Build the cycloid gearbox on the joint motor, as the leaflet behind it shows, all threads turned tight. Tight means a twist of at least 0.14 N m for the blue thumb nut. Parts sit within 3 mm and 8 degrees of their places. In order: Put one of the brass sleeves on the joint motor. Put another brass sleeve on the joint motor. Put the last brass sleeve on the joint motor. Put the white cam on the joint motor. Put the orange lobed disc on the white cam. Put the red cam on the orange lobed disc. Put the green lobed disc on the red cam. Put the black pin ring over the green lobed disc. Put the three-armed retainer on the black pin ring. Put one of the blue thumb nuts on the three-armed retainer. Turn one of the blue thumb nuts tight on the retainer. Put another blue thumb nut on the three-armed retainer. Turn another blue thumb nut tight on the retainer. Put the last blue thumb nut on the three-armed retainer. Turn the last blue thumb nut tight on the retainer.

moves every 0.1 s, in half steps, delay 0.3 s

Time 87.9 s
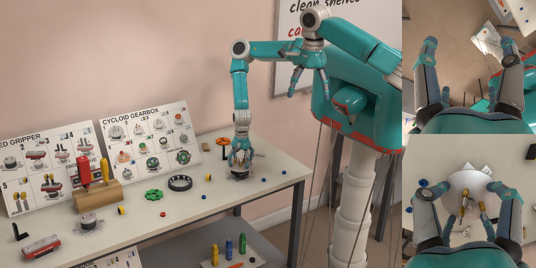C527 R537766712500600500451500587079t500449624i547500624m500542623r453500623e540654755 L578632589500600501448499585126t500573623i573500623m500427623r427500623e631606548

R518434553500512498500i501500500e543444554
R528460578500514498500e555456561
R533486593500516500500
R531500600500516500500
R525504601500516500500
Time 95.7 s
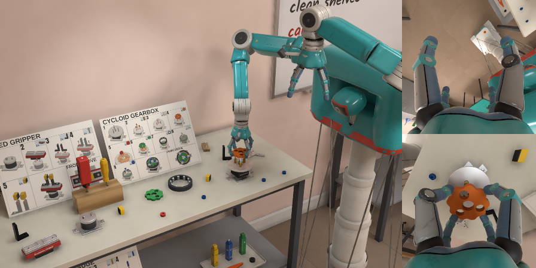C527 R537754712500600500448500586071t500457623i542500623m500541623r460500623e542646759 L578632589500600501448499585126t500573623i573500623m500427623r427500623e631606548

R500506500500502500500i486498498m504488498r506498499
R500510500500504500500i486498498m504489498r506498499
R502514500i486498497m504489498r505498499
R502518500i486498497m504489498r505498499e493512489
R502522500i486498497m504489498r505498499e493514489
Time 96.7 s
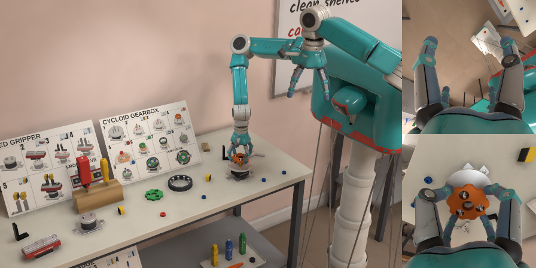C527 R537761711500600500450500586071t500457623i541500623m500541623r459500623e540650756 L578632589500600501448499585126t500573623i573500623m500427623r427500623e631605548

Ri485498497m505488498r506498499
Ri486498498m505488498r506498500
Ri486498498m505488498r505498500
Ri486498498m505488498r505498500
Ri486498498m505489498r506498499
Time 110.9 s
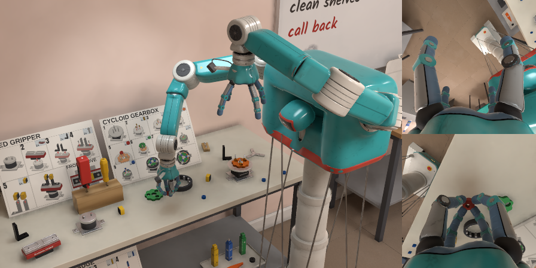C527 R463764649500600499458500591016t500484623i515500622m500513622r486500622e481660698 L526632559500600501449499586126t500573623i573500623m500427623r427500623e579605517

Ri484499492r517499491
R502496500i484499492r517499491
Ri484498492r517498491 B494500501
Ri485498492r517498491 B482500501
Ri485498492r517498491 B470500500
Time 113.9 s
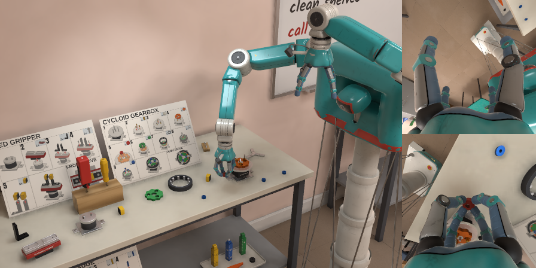C527 R519764681500600500456500590015t500484622i515500622m500513622r486500622e535659731 L584632592500600501447499585126t500573623i573500623m500427623r427500623e638605552

R532454550500494500500i482496490r520496488
R545472570500492500500i482496490r520496488
R548490577500490500500t500516491i482496490r520496488
R547500573500490500500i482496490r520496488
R542500566500492500500i482496490r520496488
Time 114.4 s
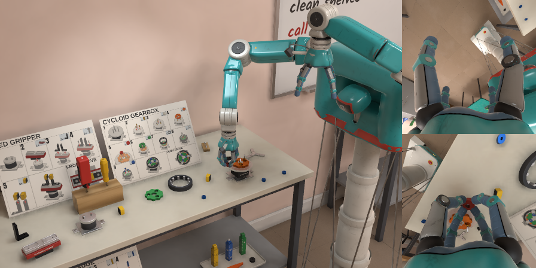C527 R523754689500600500452500588015t500484622i515500622m500513622r486500622e536652739 L583632592500600501447499585126t500573623i573500623m500427623r427500623e638605552

R535500556500494500500i482496490r520496488
R529498545500496500500i482496490r520496488
R522498532i482496489r520496488
R513498522502498500500i482496489r520496488
R507500511i482496489r520496487
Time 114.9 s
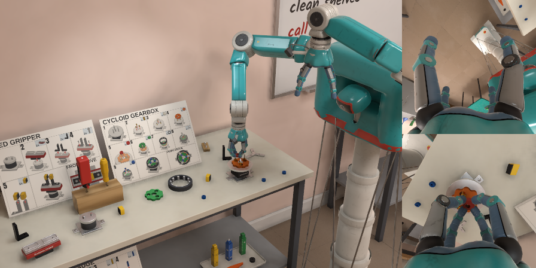C527 R534754707500600499445500584015t500484622i515500622m500513622r486500622e542647754 L583632592500600501447499585126t500573623i573500623m500427623r427500623e638605552

R503498503i482495490r520496488
Ri481495490m500482490r521496488
Rt500517490i481495489r521495487
Rt500516491i481495489r521495487
Ri481495489r521495487
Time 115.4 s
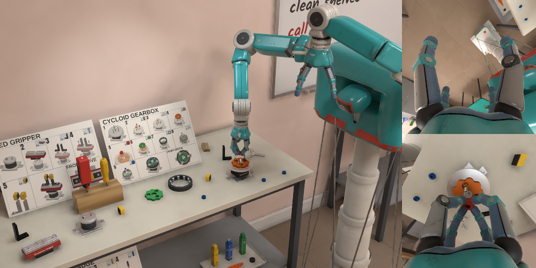C527 R536754711500600500444500583015t500484622i515500622m500513622r486500622e544646758 L583632592500600501447499585126t500573623i573500623m500427623r427500623e638605552

R500498500498500500500i481495489r521495487
Ri481495489r521495487
Ri481495489m500483490r521495487
Ri481495489r520495487
Ri481495489r520495487
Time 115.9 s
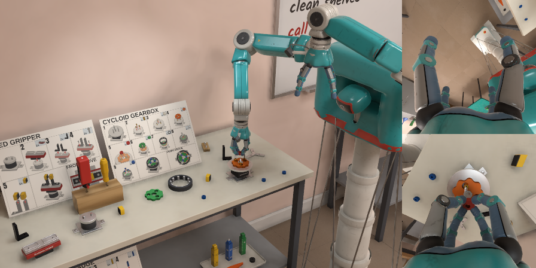C527 R536754710500600500444500583015t500484622i515500622m500513622r486500622e544646758 L583632592500600501447499585126t500573623i573500623m500427623r427500623e638605552

R502498502i481495489r521495487
Ri481495489r521495487e497498495
Ri481495489r521495487
Ri481495489r521495487
R502498502i481495489r521495487
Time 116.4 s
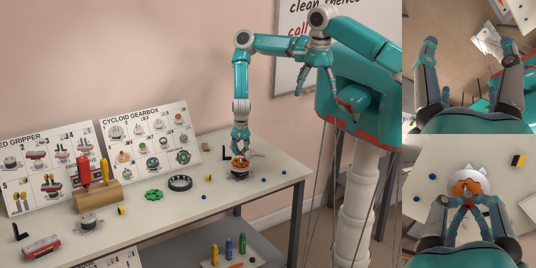C527 R536754711500600500444500583015t500484622i515500622m500513622r486500622e544646758 L583632592500600501447499585126t500573623i573500623m500427623r427500623e638605552

Ri487496493r514496492
Ri508500499r492500499
hold
Rt500516491i508500499r492500499
Ri510500499m500481489r491500499
Ri512500501r489500501
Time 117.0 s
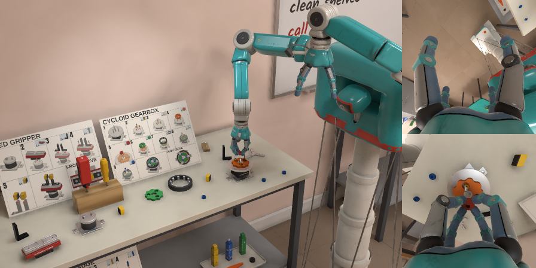C527 R536754711500600499444500583015t500484622i516500621m500513622r485500622e543646758 L583632592500600501447499585126t500573623i573500623m500427623r427500623e638605552

Ri513500501r487500501
Ri514500501r486500501
hold
hold
hold
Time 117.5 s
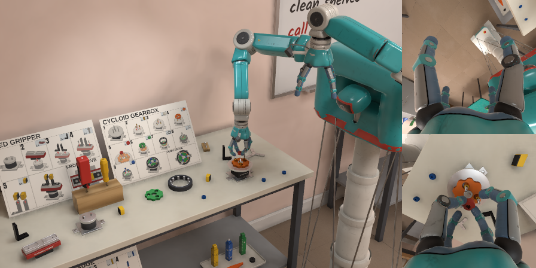C527 R536754711500600500444500583015t500485622i534500621m500514622r469500621e543646758 L583632592500600501447499585126t500573623i573500623m500427623r427500623e638605552

R500504502
R501510504502500500500
R500514502
R500514502
R500514502
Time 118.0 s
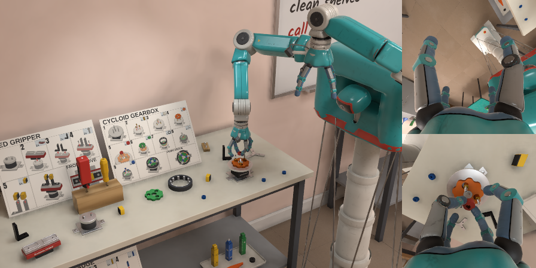C527 R536755711500600500444500583015t500485622i541500621m500514622r461500621e543646758 L583632592500600501447499585126t500573623i573500623m500427623r427500623e638605552

R502516500
R502518500
R502518500
R500516502
R500512500
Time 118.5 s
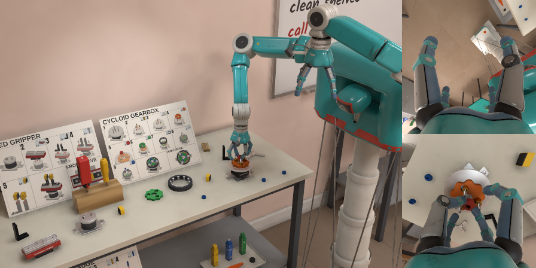C527 R536760711500600500444500583015t500485622i541500621m500514622r461500621e542649756 L583632592500600501447499585126t500573623i573500623m500427623r427500623e638605552

R500508500
R500506500
R500504500
Rr498500500
hold
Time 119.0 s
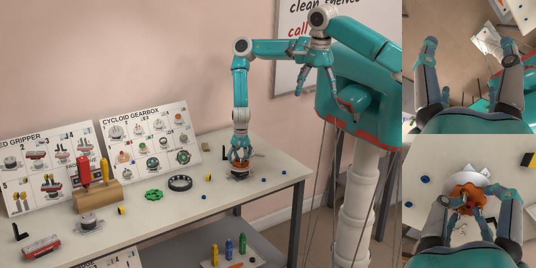C527 R536764711500600501444500583015t500485622i541500621m500514622r461500621e542652754 L584632592500600501447499585126t500573623i573500623m500427623r427500623e638605552

hold
Rt500508496m500490495r500500501
Rt500499500m500499500r501500500
Rt500498500i502500500m500501500r499500500
Rt500498500i503500500m500503500r498500500
Rt500497500i505500500m500504500r496500500
Rt500488500i508500500m500514501r492500500
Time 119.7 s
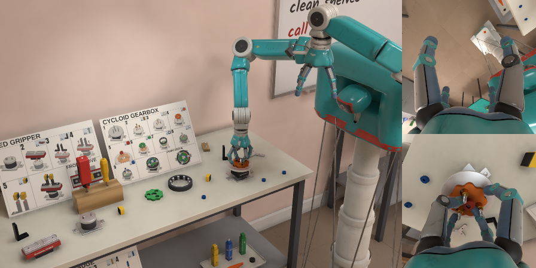C527 R536764711500600501445499583016t500484622i541500621m500514622r459500622e542653754 L584632592500600501447499585126t500573623i573500623m500427623r427500623e638605552

Rt500471500i516500501m500533501r484500501
Rt500463499i522500502m500546499r478500501
Rt500477500i516500501m500541496r484500501
Rt500491500i506500500m500515499r493500500
Rt500500501i498500500m500499501r501500500
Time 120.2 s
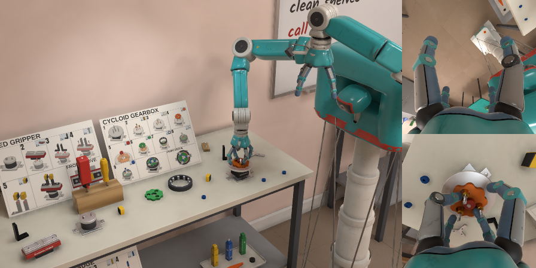C527 R536765711500600501445499583043t500469623i551500622m500526622r451500622e542653754 L584632592500600501447499585126t500573623i573500623m500427623r427500623e638605552

Ri495500500m500492503r505500500
Ri494500500m500494502r506500500
Ri493500500r507500500
Ri493500500r507500500
Ri493500500
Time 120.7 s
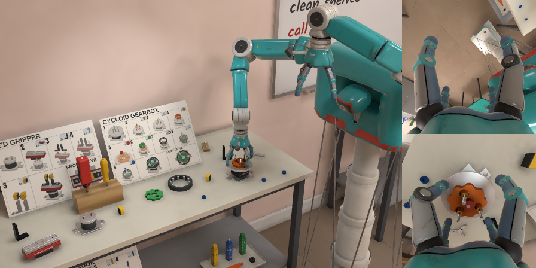C527 R536765711500600500444500583095t500447623i563500623m500555622r438500623e542653754 L583632592500600501447499585126t500573623i573500623m500427623r427500623e638605552

hold
hold
Rr501500500
hold
hold
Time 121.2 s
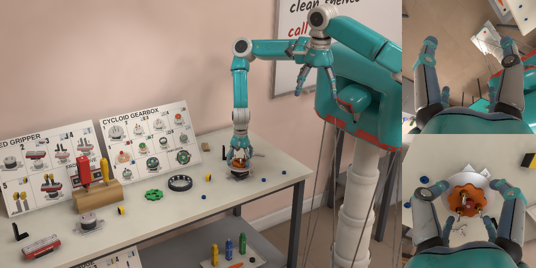C527 R536765711500600500444500583091t500447623i553500623m500552623r447500623e542653754 L583632592500600501447499585126t500573623i573500623m500427623r427500623e638605552

hold
R502490502
R502478502
R500466500
R500462500
R502464500
R502470502
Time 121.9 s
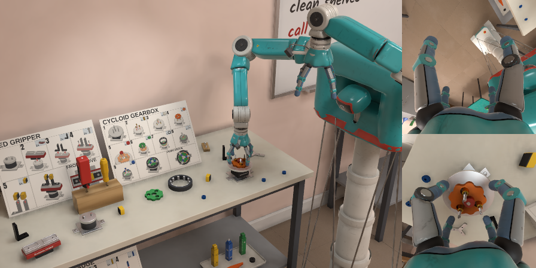C527 R536762711500600500444500583091t500447623i553500623m500552623r447500623e542652755 L583632592500600501447499585126t500573623i573500623m500427623r427500623e638605552

R500480502
hold
R502496500
hold
hold
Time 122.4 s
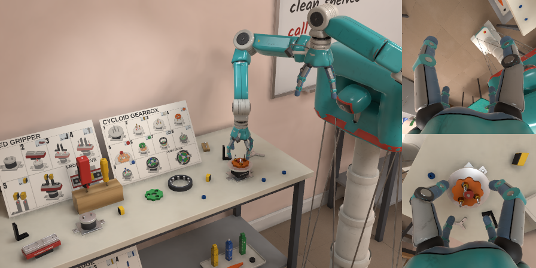C527 R536755711500600500444500583091t500447623i553500623m500552623r447500623e544646758 L583632592500600501447499585126t500573623i573500623m500427623r427500623e638605552

hold
R492490500498504500500
R484478500498508500500
R475468499500512500500e500478500 Le500500500
R471464498500516500500
R471466498500514500500
R475470499500512500500
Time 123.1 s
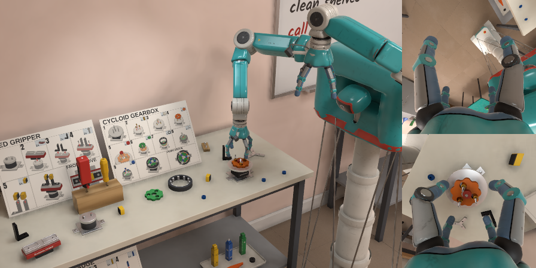C527 R535754711500600500446500584091t500447623i552500623m500552623r447500623e544645759 L583632592500600501447499585126t500573623i573500623m500427623r427500623e638605552

R480476501500510500500
R485482499500506500500
hold
hold
hold
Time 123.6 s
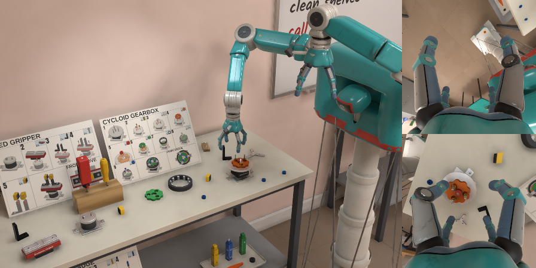C527 R527745710500600500457500591091t500447623i552500623m500552623r447500623e544640759 L583632592500600501447499585126t500573623i573500623m500427623r427500623e638605552

B503500500
B511500499
B522500499
B534500498
B545500496
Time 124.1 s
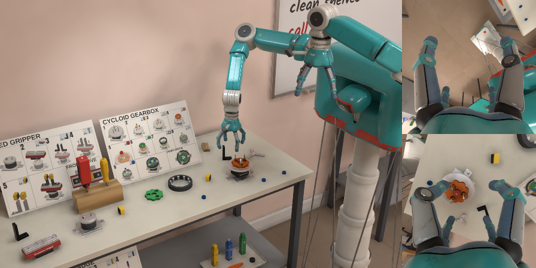C527 R526744710500600500458500591091t500447623i552500623m500552623r447500623e544640759 L583632592500600501447499585126t500573623i573500623m500427623r427500623e637605551

B553500495
B559499494
B564499494
B566499496
B565499498
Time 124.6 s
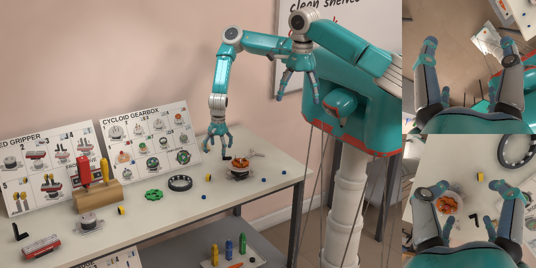C527 R509744700500600500459500591091t500447623i552500623m500552623r447500623e528640749 L566632581500600501447499585126t500573623i573500623m500427623r427500623e620605541

B561499498
B555499499
B548499501
B536499502
B525499502
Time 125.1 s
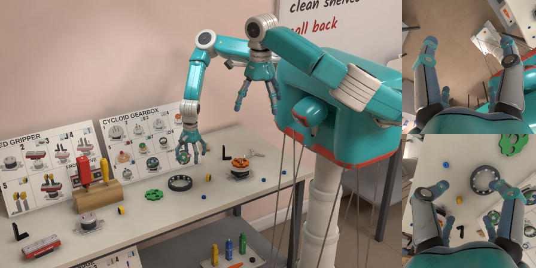C527 R484745686500600500460500592091t500447623i552500623m500552623r447500623e501640733 L538633566500600501449499586126t500573623i573500623m500427623r427500623e589605523

B513498503
hold
hold
hold
hold
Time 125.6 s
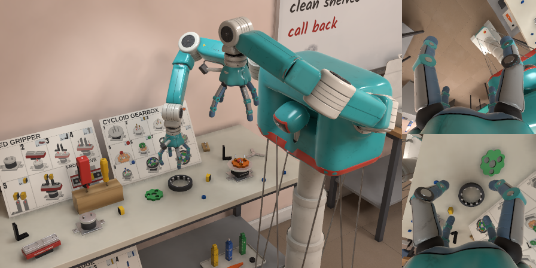C527 R467745676500600500461500592091t500447623i552500623m500552623r447500623e487640725 L520633556501600501449499586126t500573623i573500623m500427623r427500623e574605515

hold
hold
R502496502
hold
hold
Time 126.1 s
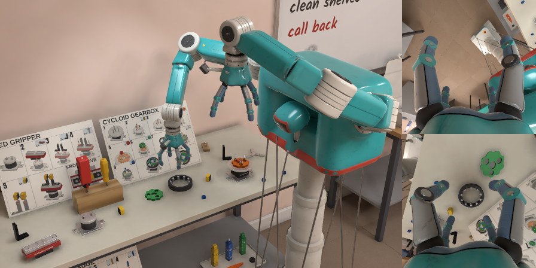C527 R467744676500600500461500592091t500447623i552500623m500552623r447500623e486640724 L521632556500600501449499586126t500573623i573500623m500427623r427500623e574605515

R491510498500504500500 B500500500
R481522496500508500500
R468538495500512500500
R459548493500518500500
R451558491500524500500
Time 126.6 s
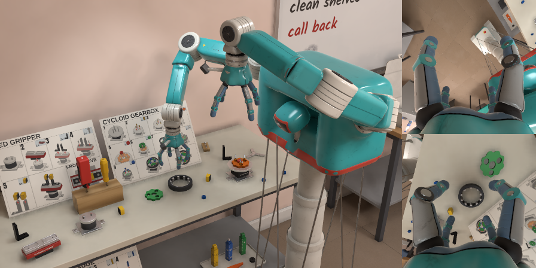C527 R466745676500600500462500592091t500447623i552500623m500552623r447500623e486640724 L521632556500600501449499586126t500573623i573500623m500427623r427500623e574605515

R446564490500526500500
R451560491500524500500
R457552491500522502500
R466542493500516502500
R472532494498512502500
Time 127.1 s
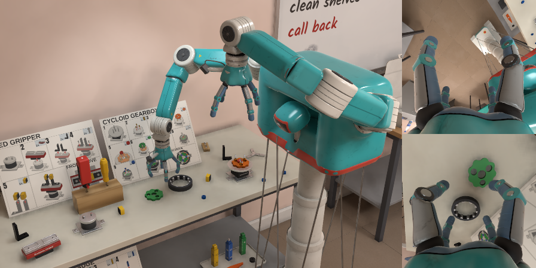C527 R456758674501600500476500597091t500447623i552500623m500552623r447500623e481652714 L521632556500600501449499586126t500573623i573500623m500427623r427500623e574605515

R479524497498508502500
R485516499500506500500
R494506499
hold
hold
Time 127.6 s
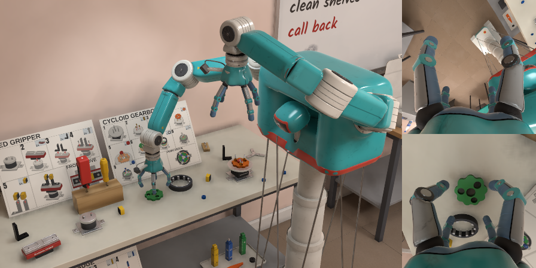C527 R446770672500600500492500600091t500447623i552500623m500552623r447500623e480663706 L521632556500600501449499586126t500573623i573500623m500427623r427500623e574605515

R500498502
R500498502
hold
hold
hold
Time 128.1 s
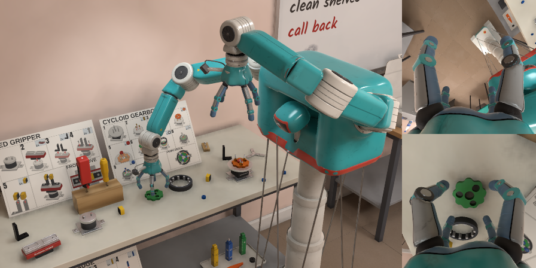C527 R444772671500600500494500600091t500447623i552500623m500552623r447500623e480665705 L521632556500600501449499586126t500573623i573500623m500427623r427500623e574605515

R502506502500506502500
R502518502500514502500
R502526502500522500500
R502528500500526500500
R502528502500522500500
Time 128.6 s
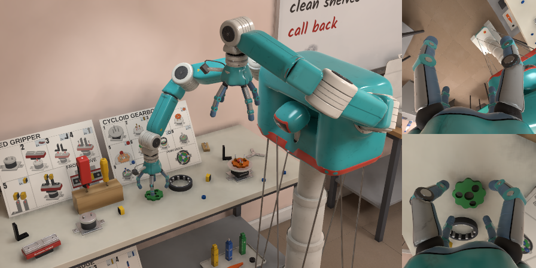C527 R444773671500600500496500600091t500447623i552500623m500552623r447500623e480665705 L521632556500600501449499586126t500573623i573500623m500427623r427500623e574605515

R504524501500514500500
R502516502
R500510500
R500504500
hold
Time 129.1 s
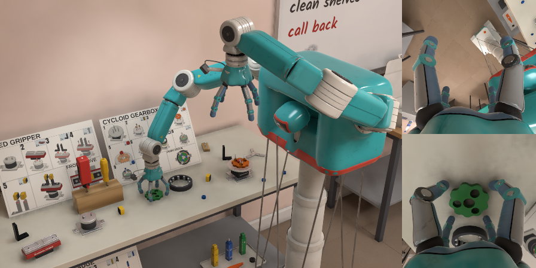C527 R445780672500600500513500599091t500447623i552500623m500552623r447500623e481672702 L521632556500600501449499586126t500573623i573500623m500427623r427500623e574605515

R502502502498500500500
hold
hold
Rt500504500i496500500m500496500r504500500
Rt500511500i489500500m500489500r512500500
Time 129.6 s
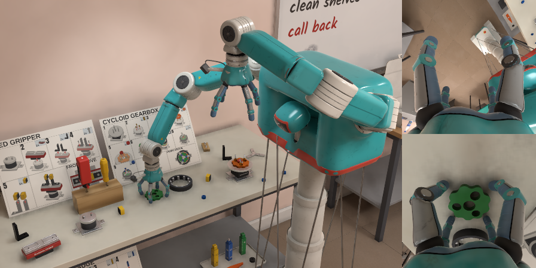C527 R445782672500600500515500599091t500447623i552500623m500552623r447500623e482673701 L521632556500600501449499586126t500573623i573500623m500427623r427500623e574605515

Rt500508500i487500500m500488500r513500500
Rt500518497i470500495m500470495r530500495
Rt500529491i457500484m500456484r543500484
Rt500532489i458500481m500456481r544500481
R502500500500500500500t500525493i466500487m500463487r536500487
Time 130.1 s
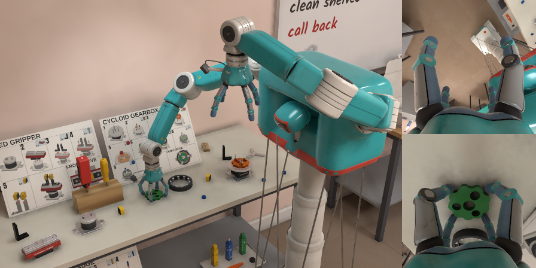C527 R445782672500600500515500599075t500456623i543500623m500545623r456500623e482673701 L521632556500600501449499586126t500573623i573500623m500427623r427500623e574605515

R502486500t500517496i476500493m500472493r527500493
R502468502t500511498i484500497m500480496r519500496
R503442503500508500500t500507499i490500498m500486498r514500498
R508424500500518500500t500504500i494500499m499490499r510500499e490434527
R513414501500526500500t500503499i496500499m499492499r507500499e493426530
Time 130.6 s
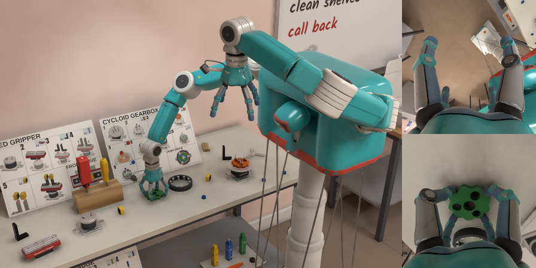C527 R445780671500600500515500599069t500460623i538500622m500542623r458500623e481672701 L521632556500600501449499586126t500573623i573500623m500427623r427500623e574605515

R521412501500532500500m499493499e500424537
R527416502500534500500t500505499i493500499m499490499r509500499e504434536
R533422503500534500500t500508499i488500498m499486498r514500498e511438539
R540430503500532500500t500510499i486500498m499483497r517500497e512446534
R546440502500528498500m499483497
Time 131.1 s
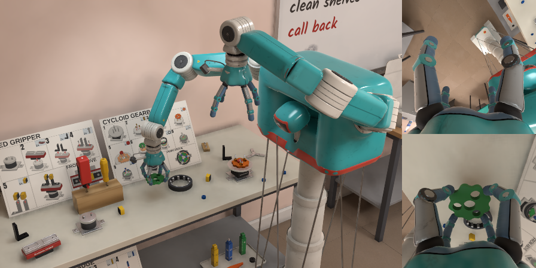C527 R448760672499600500536500593072t500458623i540500623m500543623r458500623e480655709 L521632556500600501449499586126t500573623i573500623m500427623r427500623e574605515

R548458502500524498500t500508499i488500498m499485498r515500498
R544474502500518500500t500507499i490500498m499487498r512500498
R535486502500512500500t500505500i492500499m499489499r511500499
R527492500500508500500i493500499m499490499r509500499
R515496501t500505499i494500499m499491499
